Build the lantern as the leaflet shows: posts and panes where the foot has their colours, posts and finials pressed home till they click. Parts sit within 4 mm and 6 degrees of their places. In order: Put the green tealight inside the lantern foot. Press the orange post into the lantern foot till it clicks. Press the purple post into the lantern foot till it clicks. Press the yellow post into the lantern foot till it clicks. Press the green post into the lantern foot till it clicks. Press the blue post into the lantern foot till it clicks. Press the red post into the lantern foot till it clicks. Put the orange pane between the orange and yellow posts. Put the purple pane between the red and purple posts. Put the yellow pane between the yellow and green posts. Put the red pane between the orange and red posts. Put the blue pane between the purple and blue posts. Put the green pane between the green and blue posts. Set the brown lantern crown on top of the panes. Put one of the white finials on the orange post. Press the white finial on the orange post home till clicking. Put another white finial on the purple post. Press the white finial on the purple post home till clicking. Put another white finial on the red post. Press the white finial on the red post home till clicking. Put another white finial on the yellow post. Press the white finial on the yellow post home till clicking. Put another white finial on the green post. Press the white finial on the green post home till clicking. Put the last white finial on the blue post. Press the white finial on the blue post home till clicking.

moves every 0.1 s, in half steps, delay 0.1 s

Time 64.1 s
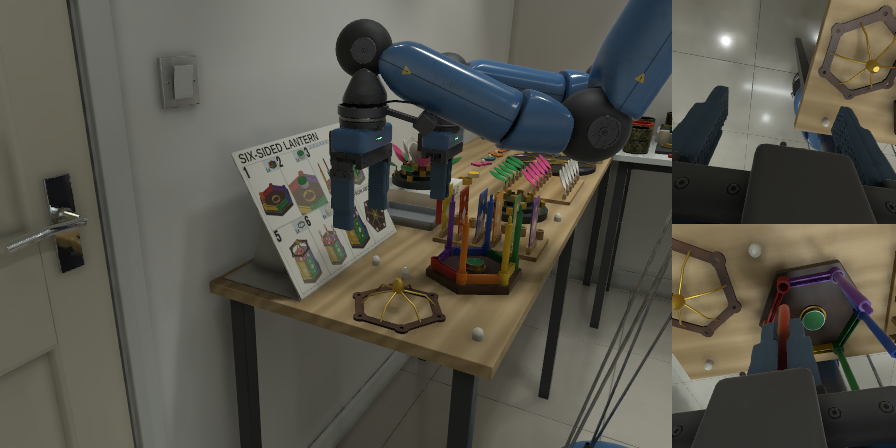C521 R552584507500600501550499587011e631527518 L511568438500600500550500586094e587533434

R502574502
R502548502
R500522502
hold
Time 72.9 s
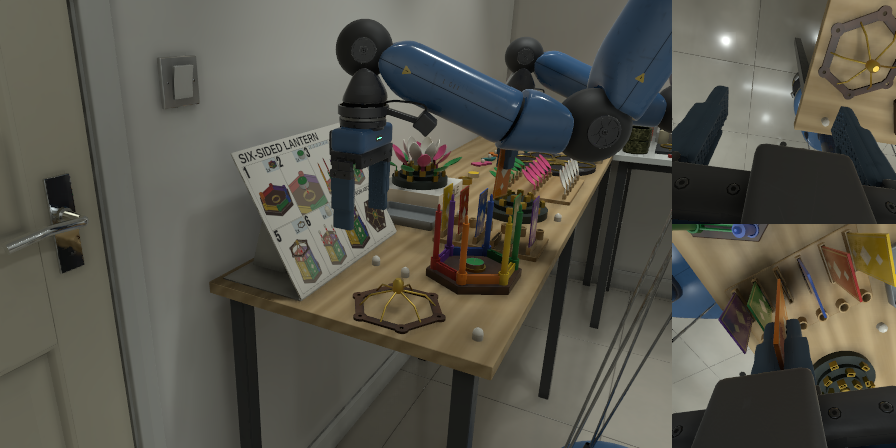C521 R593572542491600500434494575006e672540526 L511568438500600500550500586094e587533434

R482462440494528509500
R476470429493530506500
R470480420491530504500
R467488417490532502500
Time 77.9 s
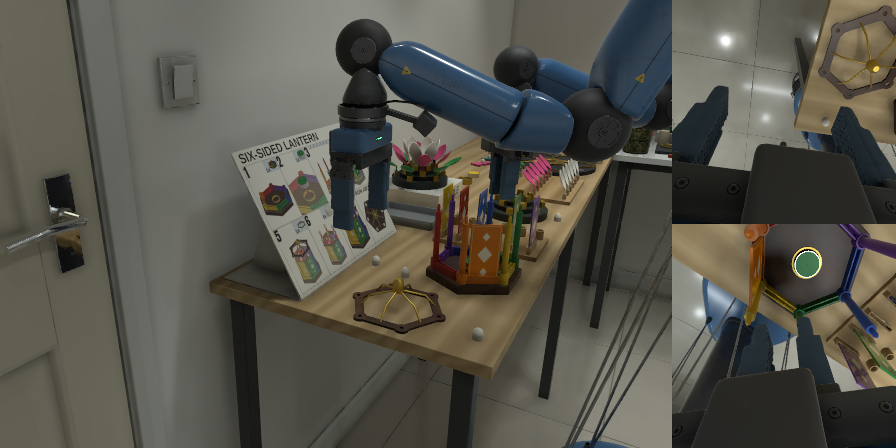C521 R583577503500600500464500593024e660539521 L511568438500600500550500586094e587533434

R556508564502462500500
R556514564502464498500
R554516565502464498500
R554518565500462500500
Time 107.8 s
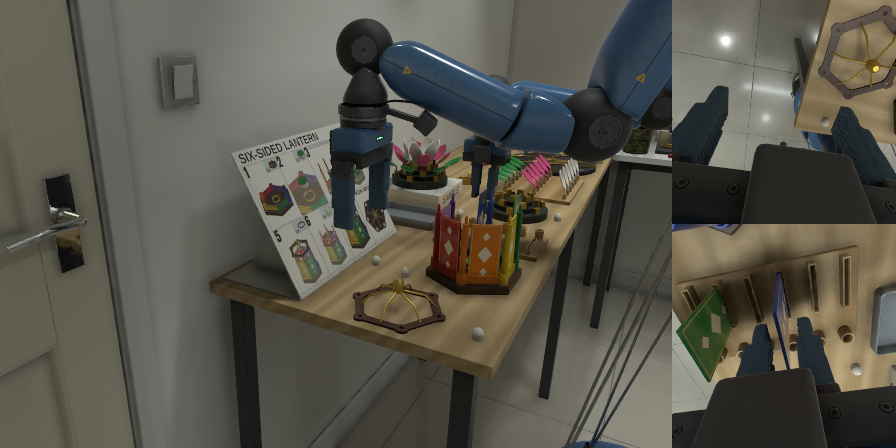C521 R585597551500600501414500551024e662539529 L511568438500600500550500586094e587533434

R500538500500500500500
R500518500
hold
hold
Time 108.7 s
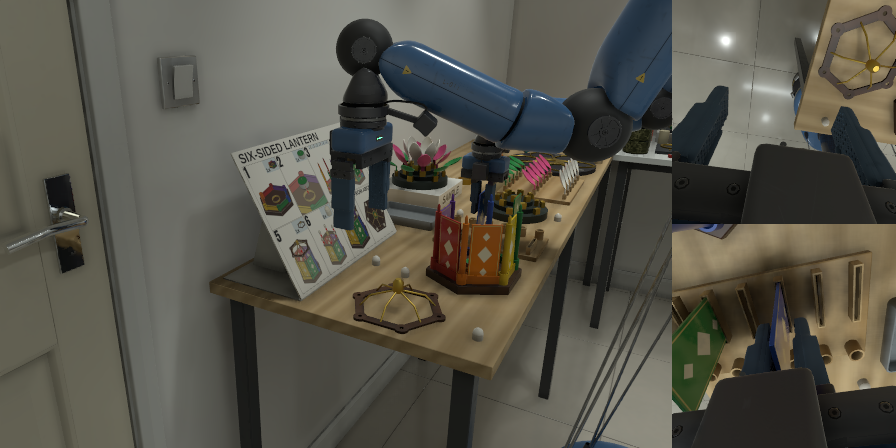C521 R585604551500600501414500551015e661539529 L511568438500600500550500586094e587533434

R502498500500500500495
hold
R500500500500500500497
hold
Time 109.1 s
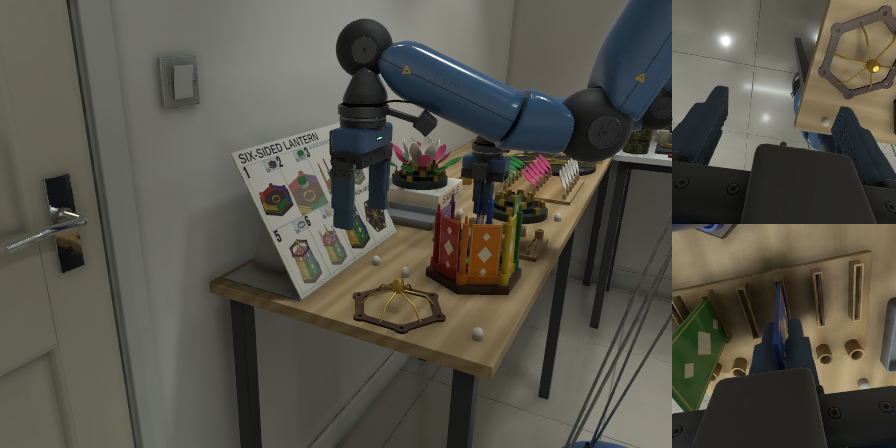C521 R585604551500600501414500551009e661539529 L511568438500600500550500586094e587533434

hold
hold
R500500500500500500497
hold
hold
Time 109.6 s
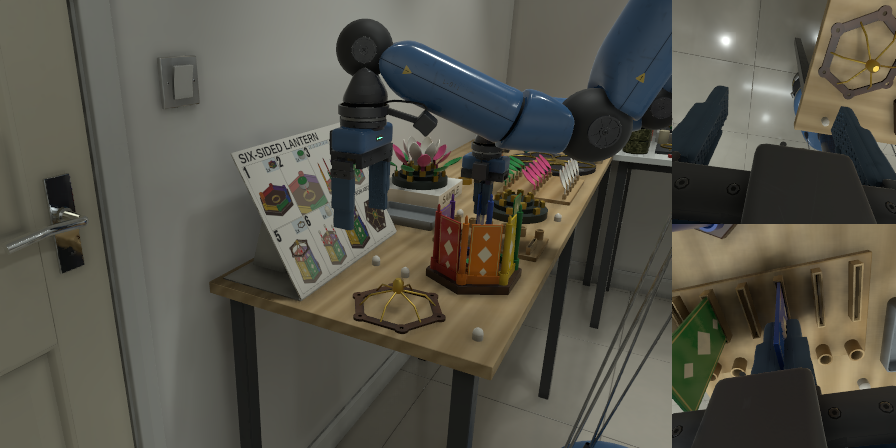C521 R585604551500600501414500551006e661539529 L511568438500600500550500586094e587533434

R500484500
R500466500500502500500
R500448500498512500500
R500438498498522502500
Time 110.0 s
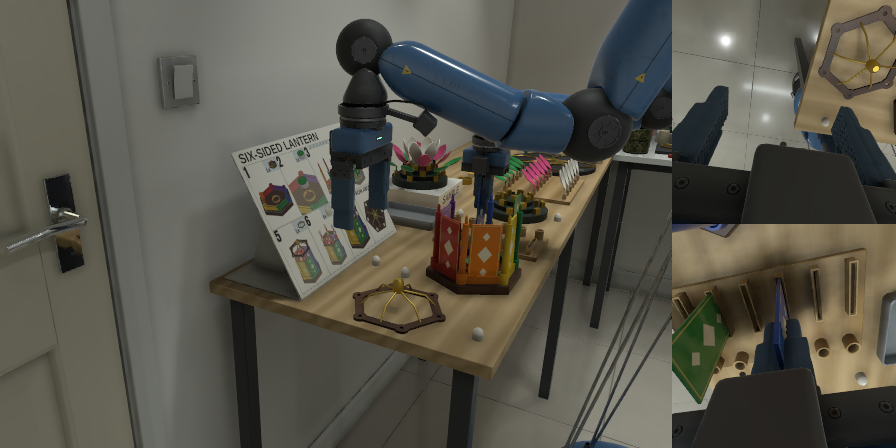C521 R585599551501600500415500552006e661539529 L511568438500600500550500586094e587533434

R499438494498530502500
R498442490498534502500
R495444487498536502500
R492446481496536503500
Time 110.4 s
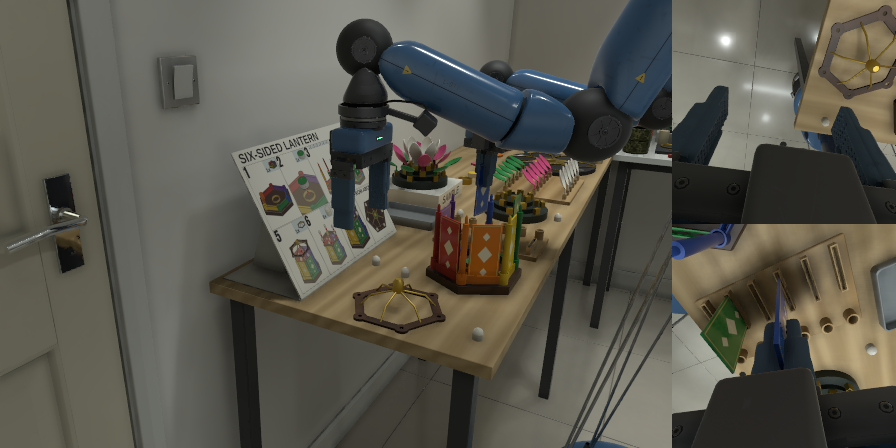C521 R584585549498600499429499571006e662539529 L511568438500600500550500586094e587533434

R491450475496536503500
R488454470498536502500
R486460462498536502500
R483464458498536502500
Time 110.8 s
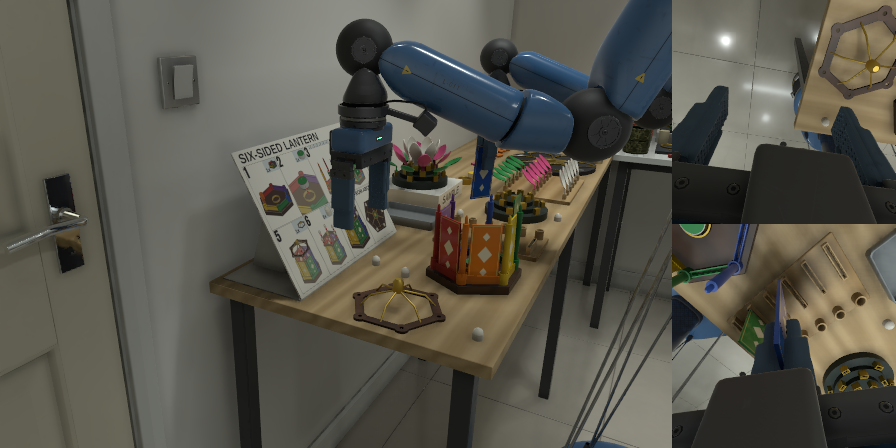C521 R582575544496600499451499587006e660539529 L511568438500600500550500586094e587533434

R483468457498536502500
R483472455497536505500
R482476453497536507500
R482478451499536506500
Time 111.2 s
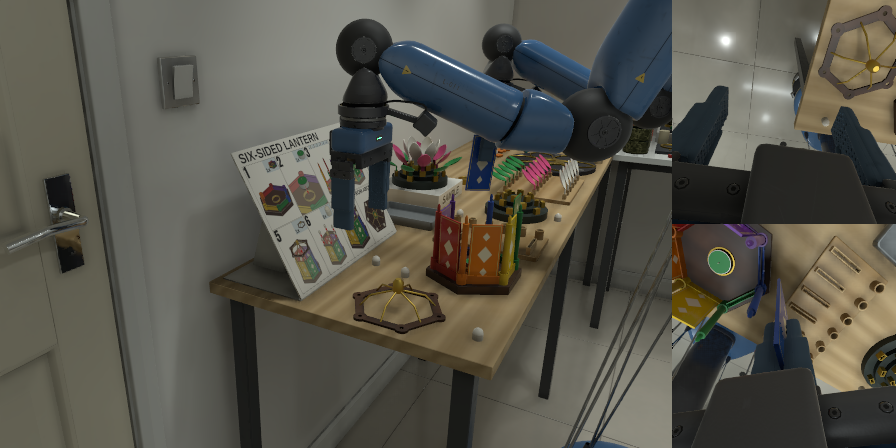C521 R578568532492600499481499598006e657538526 L511568438500600500550500586094e587533434

R483484457499530504500
R487492466498524500500
R490500480500516498500
R494504491500508498500
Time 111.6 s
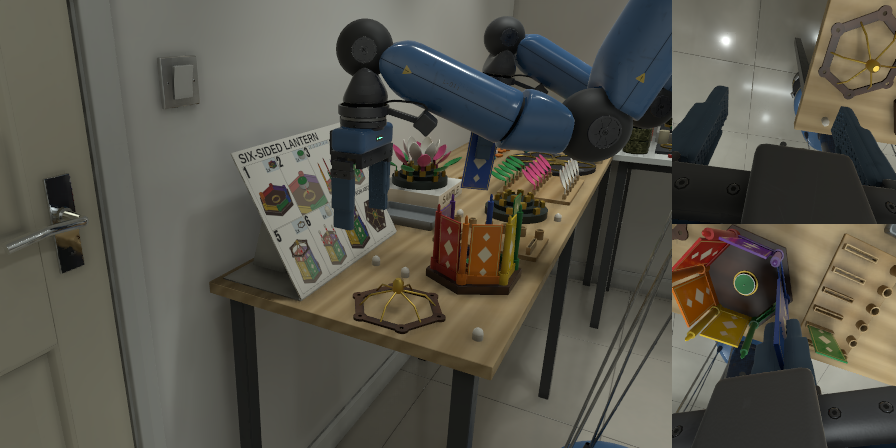C521 R575565525490600500498499600006e655538525 L511568438500600500550500586094e587533434

hold
hold
hold
R496512501499500494500
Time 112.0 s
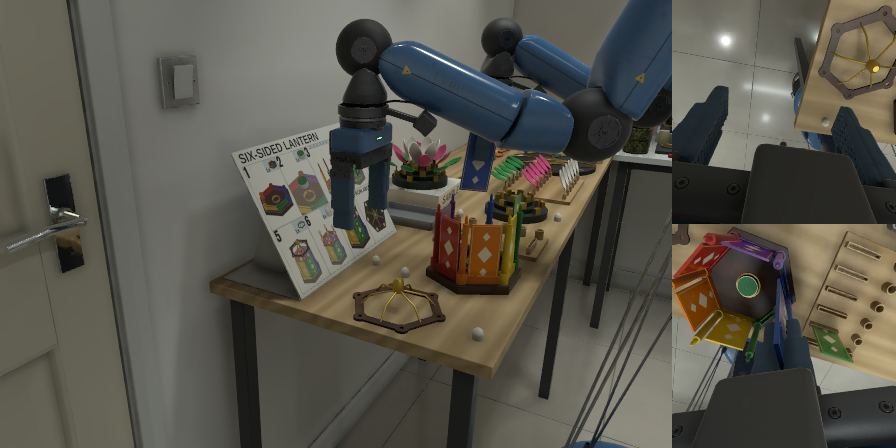C521 R574566525491600501500500600006e654537524 L511568438500600500550500586094e587533434

R492530502498500490500
R490558502500500488500
R492584500499500486500
R496598499
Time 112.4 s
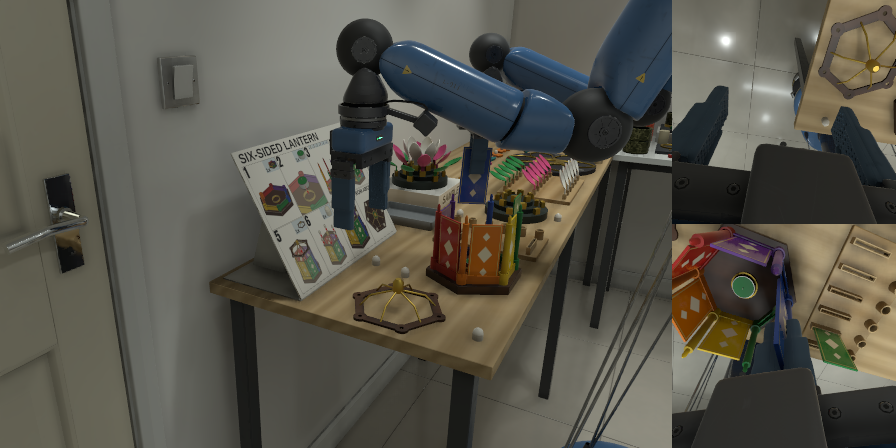C521 R573576525499600500501500600006e651537525 L511568438500600500550500586094e587533434

R500598500
R502582502
R502560500
R502542500
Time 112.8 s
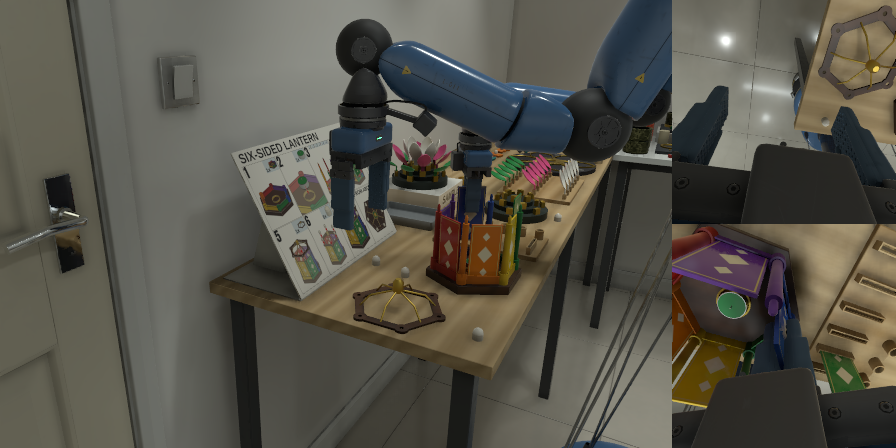C521 R572597525501600499501501600006e651537525 L511568438500600500550500586094e587533434

R500530500
R500524500
R500520500
R500510500
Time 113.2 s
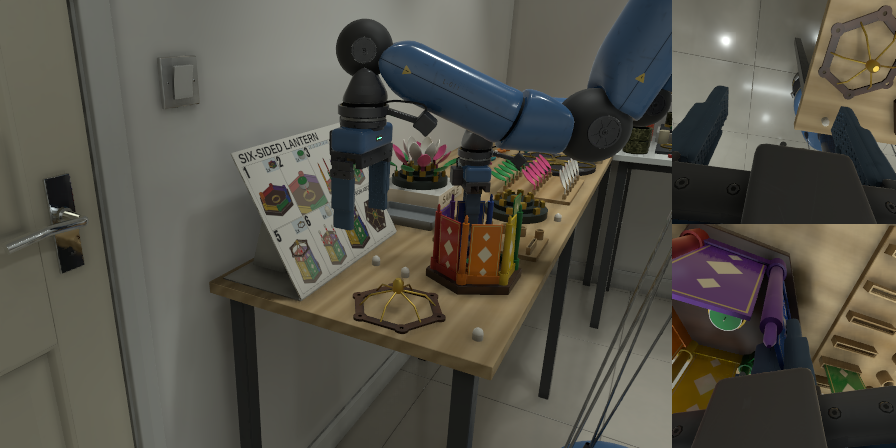C521 R572602525501600499501501600006e651537525 L511568438500600500550500586094e587533434

hold
hold
hold
R500504500500500500518
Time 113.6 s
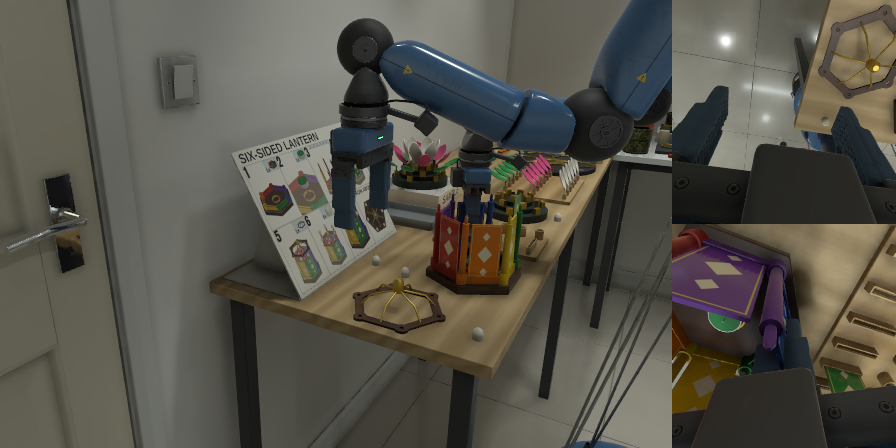C521 R572602525501600500501500600006e651537525 L511568438500600500550500586094e587533434

hold
hold
hold
hold
hold
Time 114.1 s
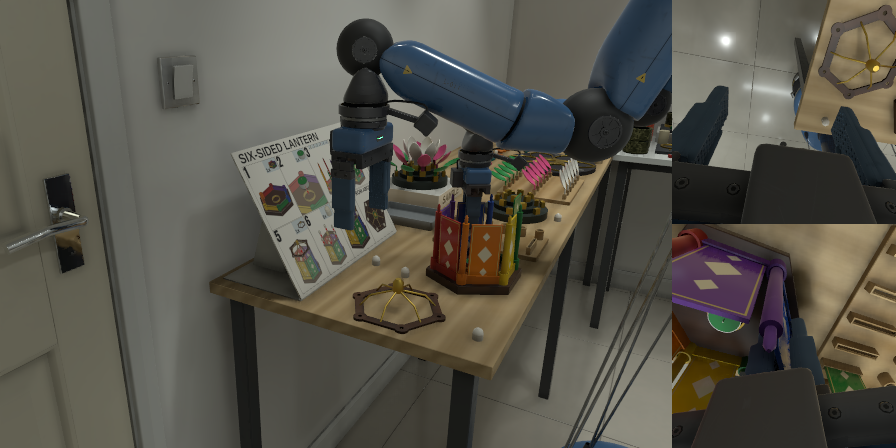C521 R572603525501600500501500600022e651537525 L511568438500600500550500586094e587533434

R500496500
R500484500
R500466500
R502442500500496500500
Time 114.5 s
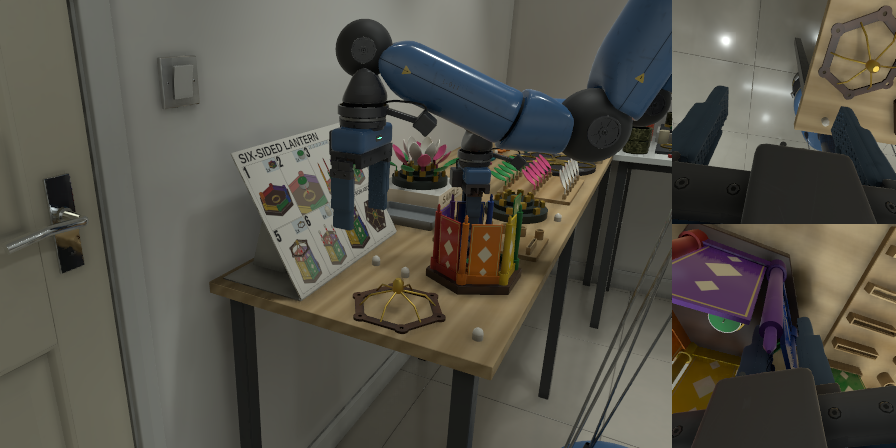C521 R572602525501600500501500600024e651537525 L511568438500600500550500586094e587533434

R502428500500488500500
R507432503500478500500
R511444506500468500500
R520456510500466498500
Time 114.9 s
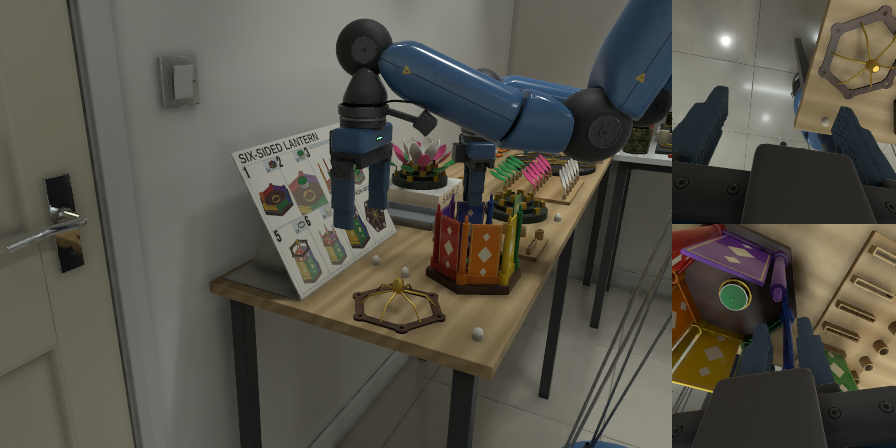C521 R573588525500600500492500600024e652537525 L511568438500600500550500586094e587533434

R527466515500466500500
R535476520500464500500
R543486522502464500500
R546496523502464500500
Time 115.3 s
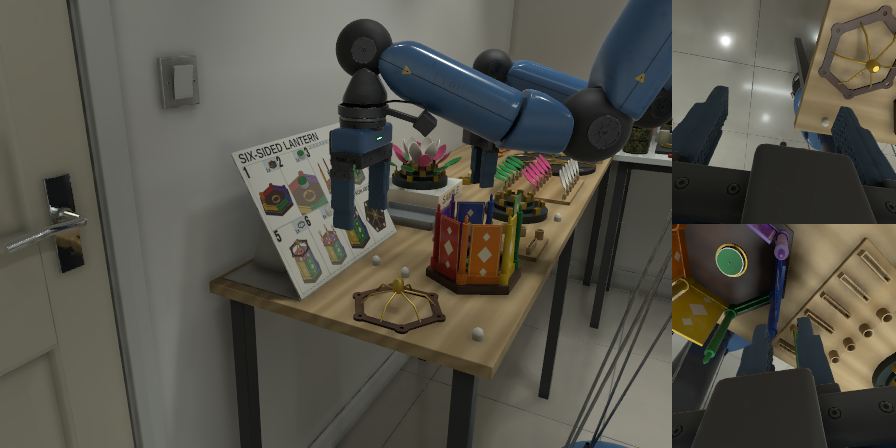C521 R578580528500600500465501594024e656538525 L511568438500600500550500586094e587533434

R546504525500464500500
R546510525500464500500
R546512523500464500500
R544514524500464500500
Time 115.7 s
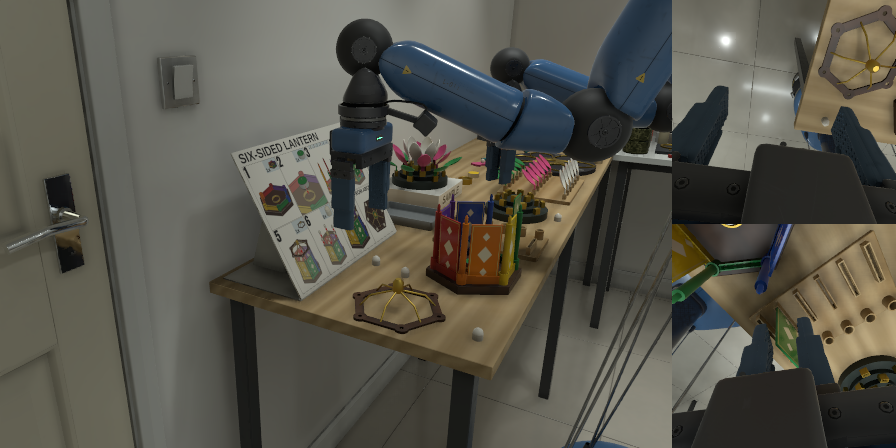C521 R589580533500600500441500581024e666540526 L511568438500600500550500586094e587533434

R544516524500464500500
R543518522500466500500
R539520521500468500500
R527518515500474500500
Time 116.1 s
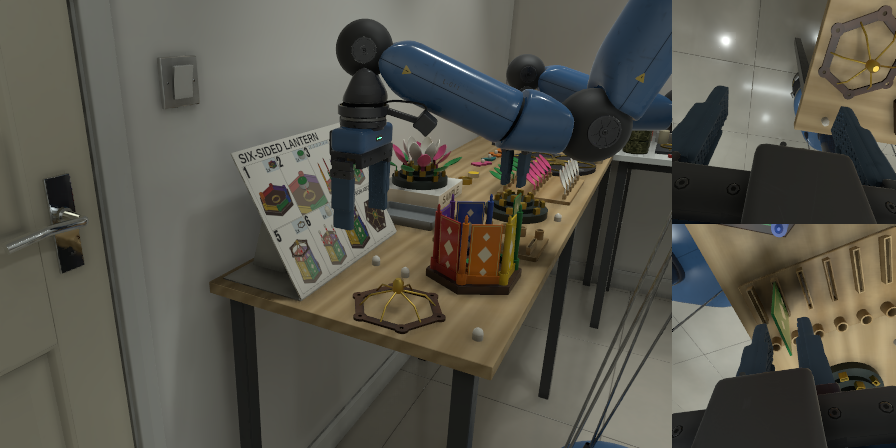C521 R598584538500600500422500562024e675541525 L511568438500600500550500586094e587533434

R514514507500484500500
R505508503502492500500
hold
R500500498500500500500
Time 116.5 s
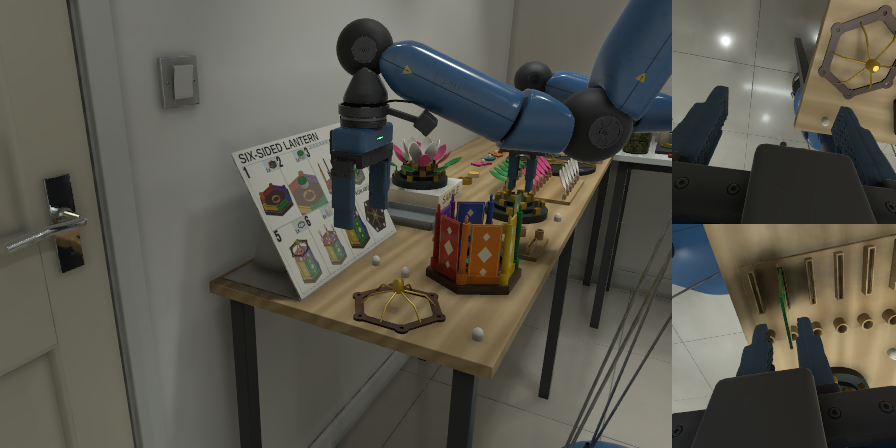C521 R602587541500600500414500550024e679541524 L511568438500600500550500586094e587533434

hold
R500502500
R500516500
R498532498500502500500
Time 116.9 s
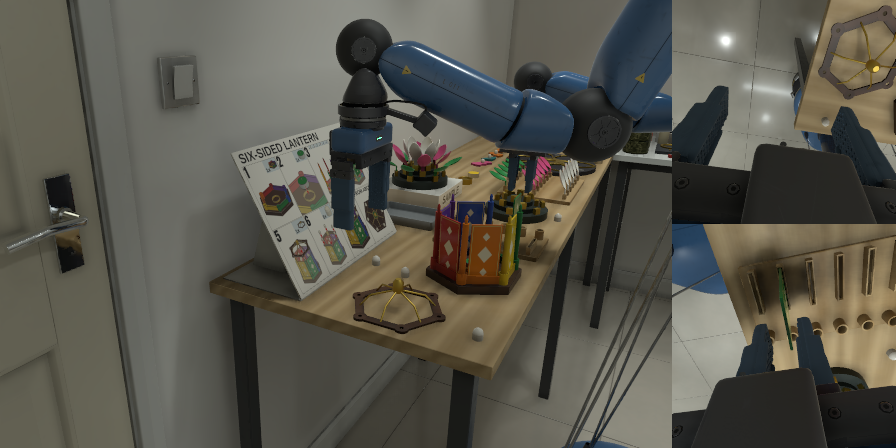C521 R602587541500600500414500550024e679541524 L511568438500600500550500586094e587533434

R498556498
R500572498
R500560500
R500538500
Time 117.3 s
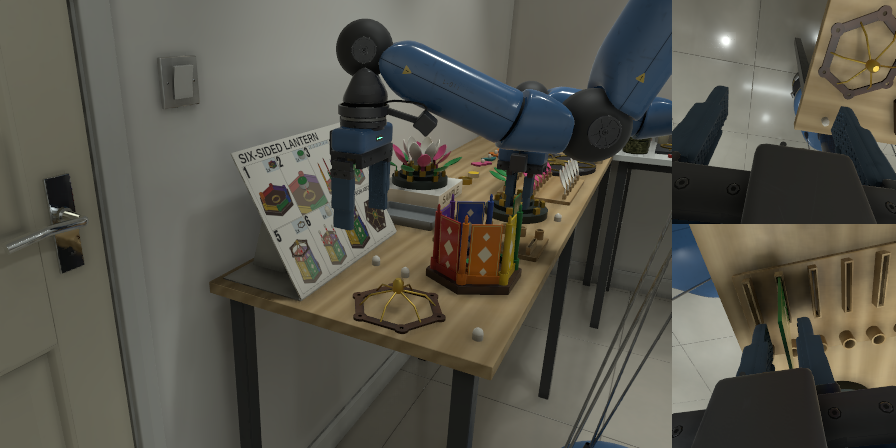C521 R602599540500600500414500551024e680541524 L511568438500600500550500586094e587533434

R500518500
hold
hold
R500498500500500500495
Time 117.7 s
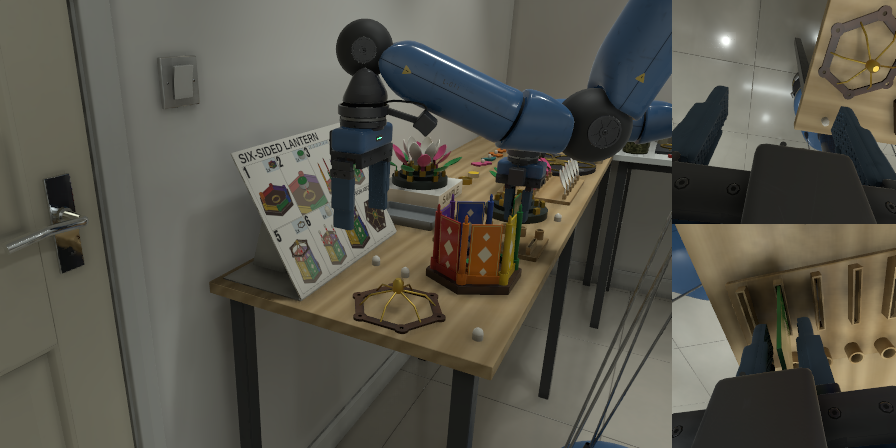C521 R602604540500600500414500551024e680541524 L511568438500600500550500586094e587533434

hold
hold
R500500500500500500495
hold
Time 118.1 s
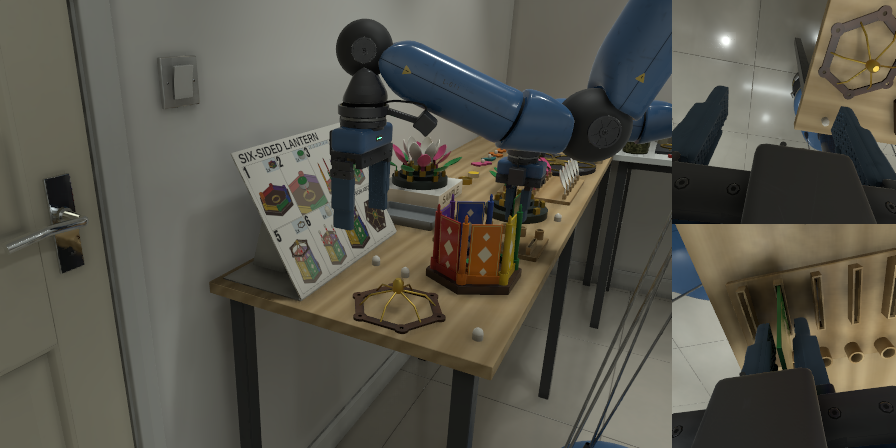C521 R601604540500600500414500551014e680541524 L511568438500600500550500586094e587533434

R502500500500500500496
hold
R500498500500500500497
hold
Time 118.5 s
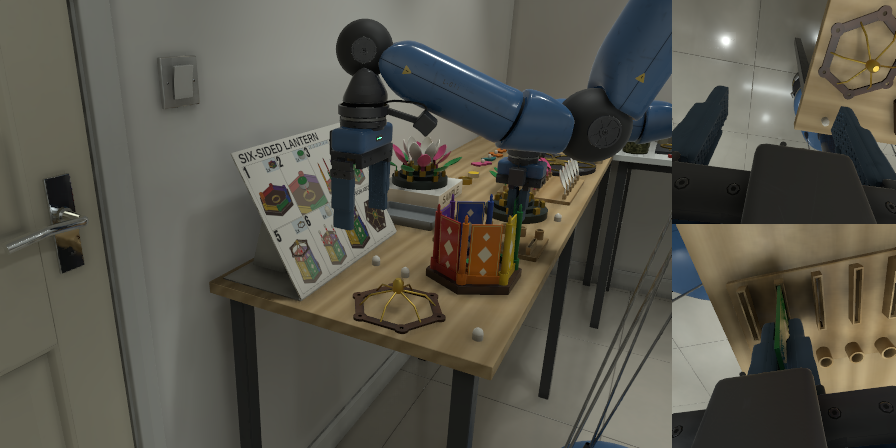C521 R602604540500600500414500551007e680541524 L511568438500600500550500586094e587533434

R500500500500500500497
hold
hold
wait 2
R500482500
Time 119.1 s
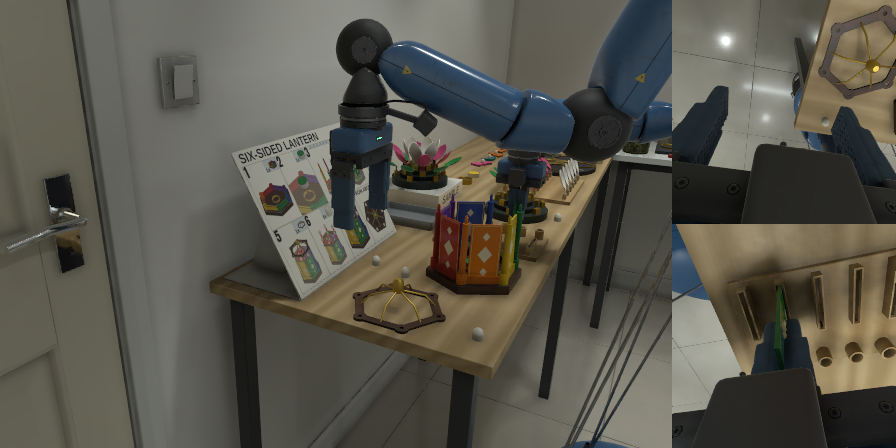C521 R602604540500600500414500551006e680541524 L511568438500600500550500586094e587533434

R500464500500498500500
R500450498502490502500
R499440496502478502500
R498440490502470502500
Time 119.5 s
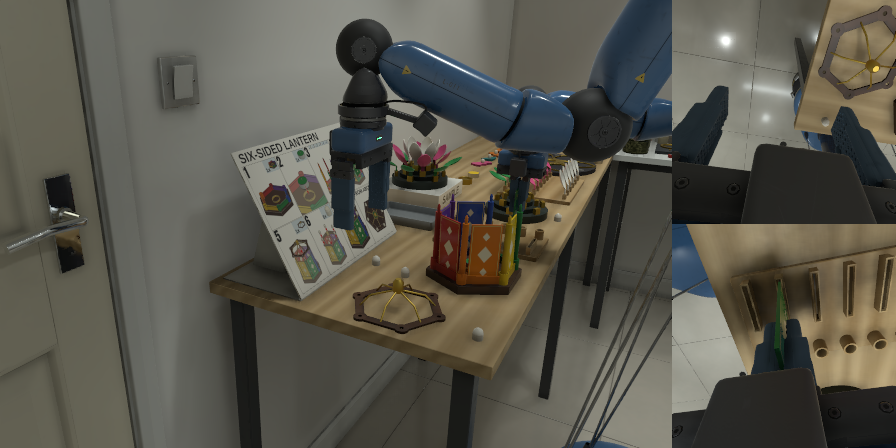C521 R601597540500600500412500548006e680541524 L511568438500600500550500586094e587533434

R493446483503466504500
R489452478503462504500
R489454476503462504500
R486456470503464504500
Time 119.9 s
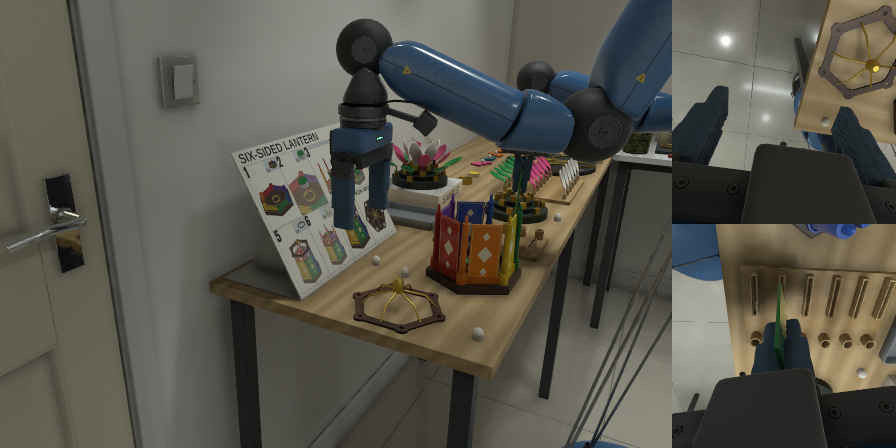C521 R600585537497600502403497524006e680541524 L511568438500600500550500586094e587533434

R483458467501464504500
R483462467501464504500
R481466465501464504500
R480468463501464504500
